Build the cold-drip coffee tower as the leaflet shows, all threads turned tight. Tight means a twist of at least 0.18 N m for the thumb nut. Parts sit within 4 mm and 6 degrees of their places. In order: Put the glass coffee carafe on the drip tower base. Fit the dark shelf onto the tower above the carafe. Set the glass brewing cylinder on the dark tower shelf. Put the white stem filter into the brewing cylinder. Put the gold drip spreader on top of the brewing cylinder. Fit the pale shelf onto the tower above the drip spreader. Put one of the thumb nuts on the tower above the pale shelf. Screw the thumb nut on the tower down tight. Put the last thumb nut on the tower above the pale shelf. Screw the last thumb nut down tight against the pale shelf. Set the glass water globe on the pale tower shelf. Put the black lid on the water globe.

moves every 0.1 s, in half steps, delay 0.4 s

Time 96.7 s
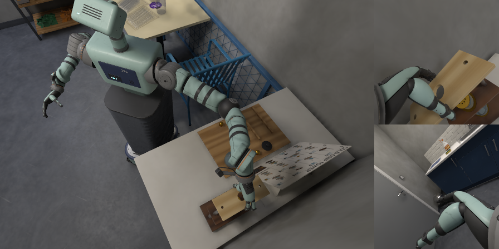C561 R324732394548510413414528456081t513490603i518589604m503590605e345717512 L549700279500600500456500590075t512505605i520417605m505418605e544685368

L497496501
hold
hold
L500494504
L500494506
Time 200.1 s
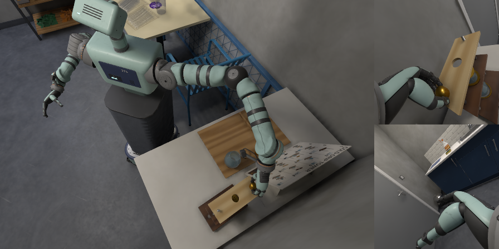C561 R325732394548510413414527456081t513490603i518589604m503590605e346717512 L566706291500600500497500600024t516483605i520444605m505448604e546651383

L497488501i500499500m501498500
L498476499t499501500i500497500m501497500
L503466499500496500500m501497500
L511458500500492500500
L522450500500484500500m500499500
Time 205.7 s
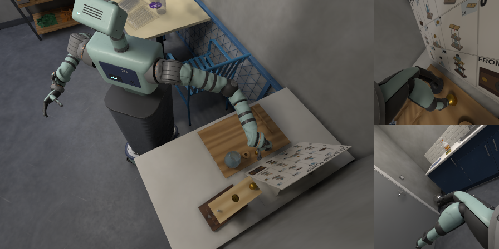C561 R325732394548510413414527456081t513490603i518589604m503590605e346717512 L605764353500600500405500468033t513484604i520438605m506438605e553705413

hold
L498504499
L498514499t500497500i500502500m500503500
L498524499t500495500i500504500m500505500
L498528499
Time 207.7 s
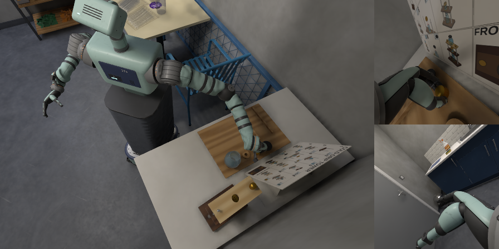C561 R325732394548510413414527456081t513490603i518589604m503590605e346717512 L604775354500600500406500467018t513478604i521447605m505449604e551710411

L482432475503504499500t501485496m500506498
L475422466503506499500t501483495i499509497m500507497
L468414457500508500500t502482495i499510497m500508497
L464408451499508502500
L461410449500508500500
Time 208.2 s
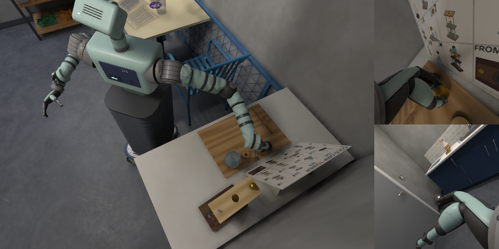C561 R325732394548510413414527456081t513490603i518589604m503590605e346717512 L602763351500600500405500469018t513479604i520447605m505449605e553705412

L458412446500510500500
L456412445500510500500
L456414445500510500500
L454414444500512500500
L450416443499512502500
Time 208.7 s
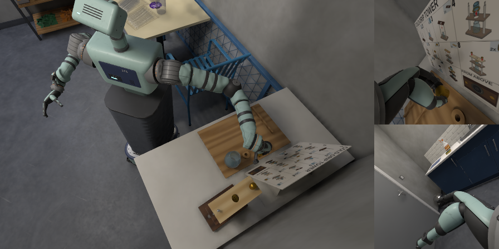C561 R325732394548510413414527456081t513490603i518589604m503590605e346717512 L592740337500600500403500477018t513479604i521447605m505449605e555695406

L448420442499512502500
L449422440500512500500
L445424438500512500500
L445430440500514500500
L452442450500512500500
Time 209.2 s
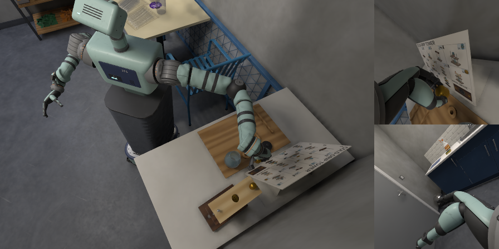C561 R325732394548510413414527456081t513490603i518589604m503590605e346717512 L579718322500600500401500488018t513479604i521447605m505449605e555681393

L462456461499508502500e474440468
L469460465499508502500e483480469
L466460462499510502500
L452456448497512501500
L439452434498514499500
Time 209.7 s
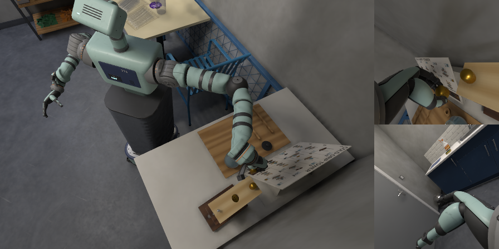C561 R324732394548510413414528456081t513490603i518589604m503590605e346717512 L566701307500600501400500498018t513479604i521447605m505449605e548662381

Re498500499 L427454426500516500500e452524417
Re498500499 L421462424498516499500e446502426
L422476427498518499500e445498434
L424494432498518499500
L432516439497516501500
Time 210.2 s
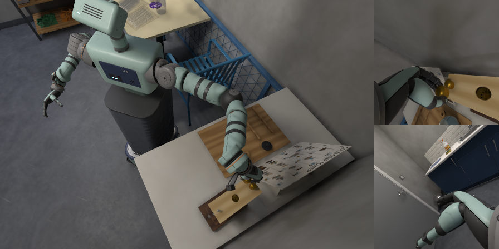C561 R325732394548510413414527456081t513490603i518589604m503590605e346717512 L553691291499600501400499510018t513479604i521447605m505449605e541669363

L443534450497516501500
L457542463497512501500
L472542478497508501500
L486532492
L496518500
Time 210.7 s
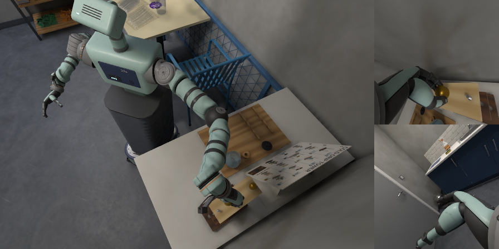C561 R324732394548510413414528456081t513490603i518589604m503590605e345717512 L534693273500600501403500526018t513479604i521447605m505449605e526673348

L499506502
Li497511496
hold
hold
hold
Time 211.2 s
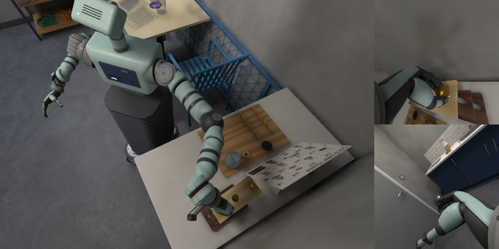C561 R324732394548510413414528456081t513490603i518589604m503590605e345717512 L530701269500600500404500529018t513479604i521447605m505449605e524677346

hold
L500494504
L502494505
hold
hold
hold
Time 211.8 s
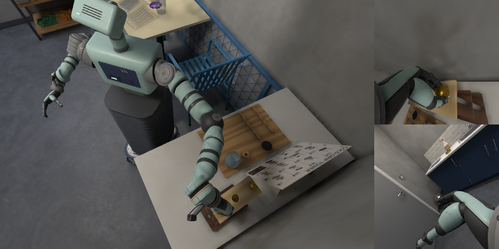C561 R324732394548510413415528456081t513490603i518589604m503590605e345717512 L530701269500600500404500529018t513479604i520447605m505449605e524677346

L500498504
L502500505
L502502505
L502504505
L500506504
L499506502
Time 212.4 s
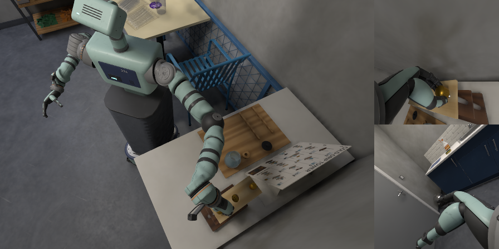C561 R324732394548510413415528456081t513490603i518589604m503590605e345717512 L530701270500600500404500529018t513479604i520447605m505449605e525677347

L499506502
L498504504
L498500504
hold
hold
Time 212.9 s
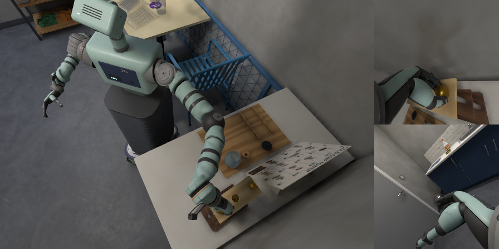C561 R324732394548510413415528456081t513490603i518589604m503590605e345717512 L531704270500600500404500529018t513479604i520447605m505450605e526678347

L501498503500498500500t501488497i499507498m500505498
L501496503500504500500t500497500i500502500m500501500
L501496503500542500500t500499500i500501500
L502498501500584500500t500499500i500501500
L502498501499602502500m500501500
L500498500499606502500
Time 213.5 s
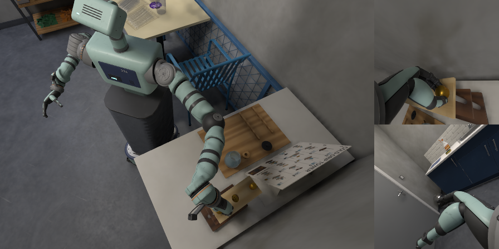C561 R324732394548510413415528456081t513490603i518589604m503590605e345717512 L530705270500600500404500529018t513479604i520447605m505449605e526679347

L499496497499608502500
L497496497499608502500m500501499
L494496498497608501500t499498499i499503499
L494494498498606499500i499504498
L496494498500606500500t500497499
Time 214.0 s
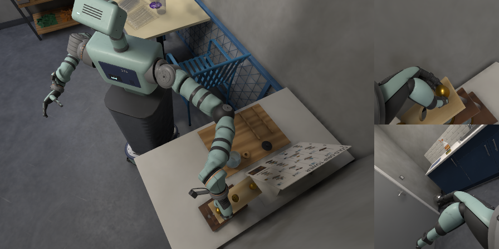C561 R325732394548510413415527456081t513490603i518589604m503590605e345717512 L531705269500600501457499590020t513480605i520445606m505449606e539679361

L496496500500600500500t500501500i499500499m500497500
L492496503498566499500t500504500i500497499m500493500
L494494504498520499500t500505499m500494500
L502494505501460498500t500504499i500496500
L506496507501414498500t501502500
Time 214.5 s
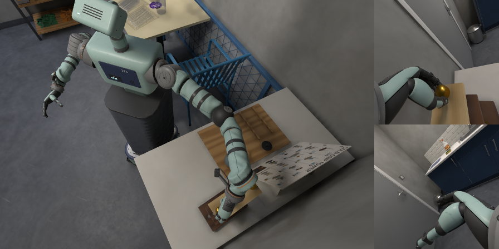C561 R325732394548510413414527456081t513490603i518589604m503590605e345717512 L531705268500600501554499584019t513480604i519445605m505450605e531682352

L503498508501398498500t500499501i500498501m500497501
L500496504500394500500t500497501i501499501
L498496504497394501500m500497500
L497498503497394501500t500497500
L498498504500392500500
